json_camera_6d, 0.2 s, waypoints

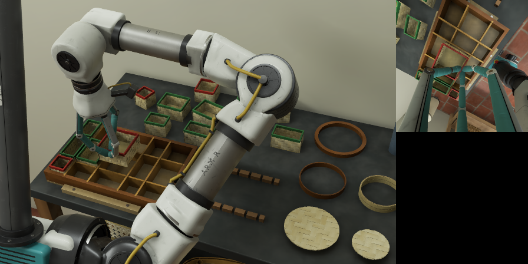R -199 44 1210, 8 67 73, -38 70 -60, 0, tips 0 -8 199, 4 3 199, -4 3 199. Base. Camera 920, -4 -75 -66
{"arm": {"position": [-0.199, 0.044, 1.210], "rotation": [0.923, 0.229, -0.310, -0.378, 0.702, -0.604], "gripper": 0.000, "thumb": [0.000, -0.008, 0.199], "index": [0.004, 0.003, 0.199], "middle": [-0.004, 0.003, 0.199]}, "base": [0.000, 0.000, 0.000]}

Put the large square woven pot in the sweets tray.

{"arm": {"position": [-0.200, 0.050, 1.211], "rotation": [0.922, 0.228, -0.312, -0.378, 0.697, -0.609], "gripper": 0.009, "thumb": [0.000, 0.006, 0.194], "index": [-0.011, -0.006, 0.192], "middle": [0.012, -0.007, 0.191]}, "base": [0.000, 0.000, 0.000]}
